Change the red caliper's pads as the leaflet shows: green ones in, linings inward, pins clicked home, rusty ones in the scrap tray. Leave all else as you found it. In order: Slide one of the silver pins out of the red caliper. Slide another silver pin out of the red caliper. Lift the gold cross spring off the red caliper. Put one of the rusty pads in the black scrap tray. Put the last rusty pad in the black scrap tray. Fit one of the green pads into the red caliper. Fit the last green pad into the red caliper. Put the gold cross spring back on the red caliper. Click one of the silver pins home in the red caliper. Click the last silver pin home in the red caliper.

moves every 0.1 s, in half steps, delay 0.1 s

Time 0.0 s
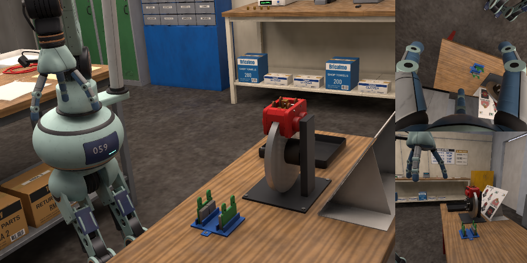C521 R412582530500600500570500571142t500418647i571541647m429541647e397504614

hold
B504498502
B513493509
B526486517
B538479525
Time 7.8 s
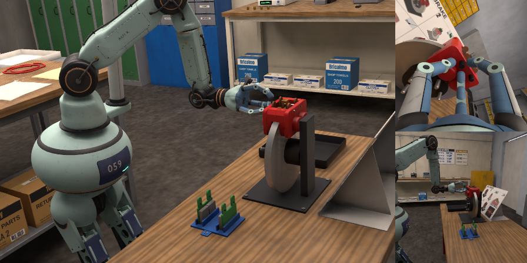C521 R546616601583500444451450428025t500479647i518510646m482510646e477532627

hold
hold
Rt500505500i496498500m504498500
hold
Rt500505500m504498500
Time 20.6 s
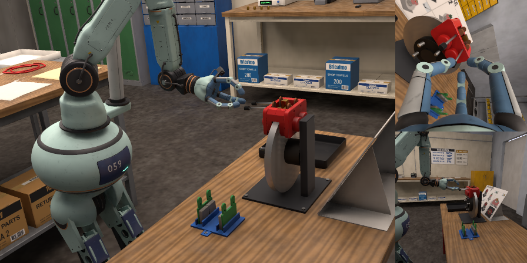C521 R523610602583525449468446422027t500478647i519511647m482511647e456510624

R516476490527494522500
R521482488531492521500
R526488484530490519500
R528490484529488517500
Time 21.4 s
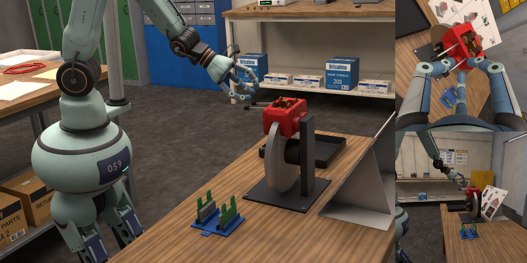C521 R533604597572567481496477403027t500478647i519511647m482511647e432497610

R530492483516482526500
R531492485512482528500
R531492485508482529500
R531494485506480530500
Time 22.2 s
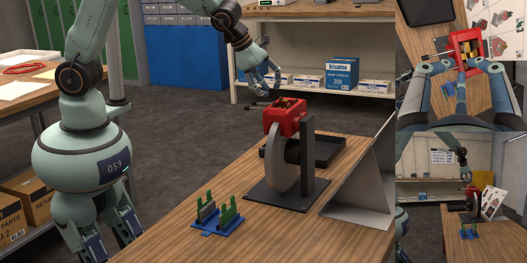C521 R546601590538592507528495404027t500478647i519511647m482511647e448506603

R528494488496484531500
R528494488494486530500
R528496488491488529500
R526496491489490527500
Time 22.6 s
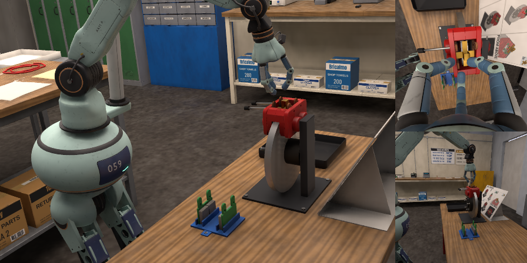C521 R551599587515599506539499408027t500478647i519511647m482511647e462517601

R521496493491494522500
R513498495495498515500
R506500498496498506500
hold
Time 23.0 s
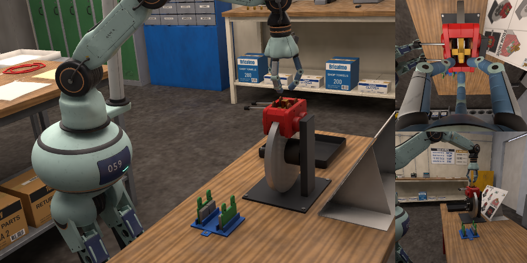C521 R555599585500600500543500410027t500478647i519511647m482511647e470525601

R500498500500500500500
R500500500
hold
hold
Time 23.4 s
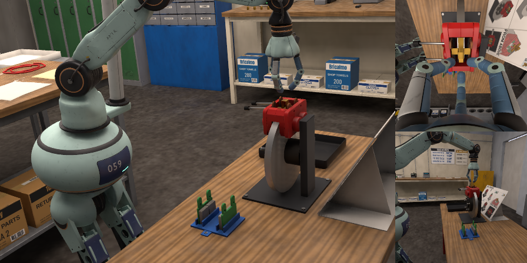C521 R555599585500600500543500410027t500478647i519511647m482511647e470525601

hold
R498514501t500501500i499500500m500499500
R496528499
R493534498498500501500
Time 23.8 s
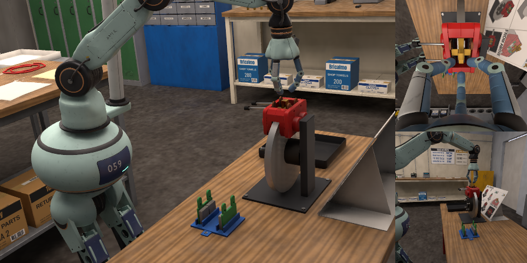C521 R554602586500600500543500410027t500479647i518511647m482511646e470525601

R496532499
R498528501
R498522501
R497518499
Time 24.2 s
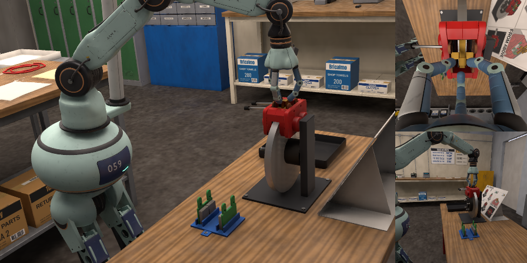C521 R553608585500600499543499410026t500479647i518511647m482510646e471526601

R500516500499498498500
R500510500
R500502500500500500500
Rt500499500
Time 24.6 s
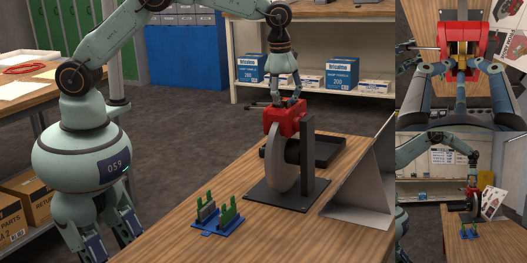C521 R553610585500600499544499410026t500480646i518511647m482510646e471526601

Rt500505500i496497500m504498500
hold
Ri495497500m504498500
Rt500501500i499499499
Rt500502499i495497497m504498498
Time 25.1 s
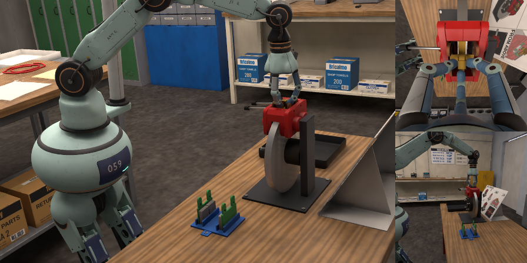C521 R553610585500600499544499410019t500484647i516509647m485509647e471526601

hold
Rt500503499i495496498
R501496502
R501490504
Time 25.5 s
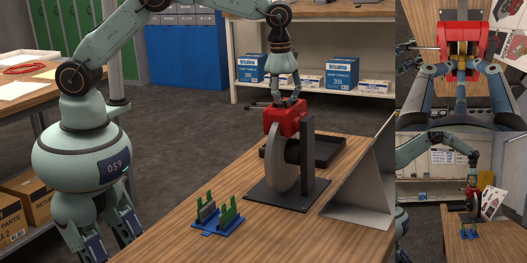C521 R553610585500600499544499410014t500485646i514509646m488507645e471526601

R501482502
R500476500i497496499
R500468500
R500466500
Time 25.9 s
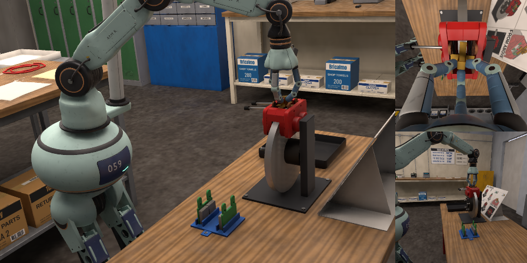C521 R554607586500600499544499410014t500484647i514509647m489507645e470525601

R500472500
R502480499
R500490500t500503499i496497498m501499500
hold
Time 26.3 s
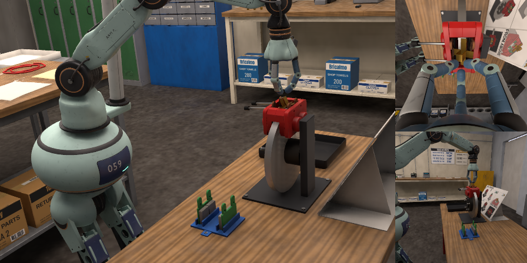C521 R554600586500600499544499410010t500487646i511506646m489507645e469524602

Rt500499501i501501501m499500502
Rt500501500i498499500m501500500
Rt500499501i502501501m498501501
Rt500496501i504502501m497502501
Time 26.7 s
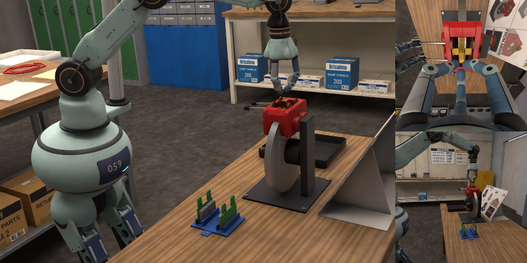C521 R554600586500600499544499410009t500487646i510506646m489506646e469524602

R500506500t500492501i508505501m493504501
R499514498t500493500
R499520498
R497522499
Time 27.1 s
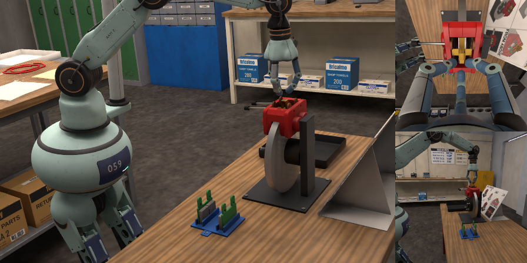C521 R553602585500600499544499410023t500480647i517510647m483510646e470525601

R500522500
R500520500
R500518500
R499518498
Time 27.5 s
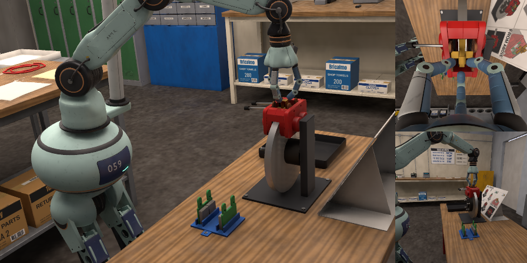C521 R553607585500600499544499410026t500479647i518510647m482510647e470525601

R500516500
R500514500
R500510500
hold
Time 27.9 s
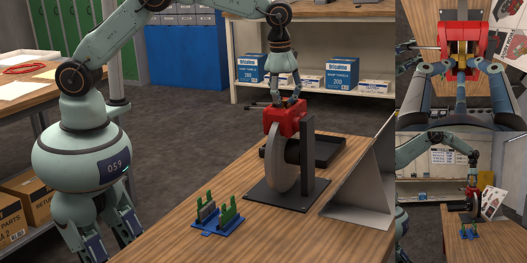C521 R553610585500600499544499410025t500480646i518510647m482510647e471526601

R498502501
Rt500499501
Rt500498501
R502502499
Rt500500501i498498500m502499500
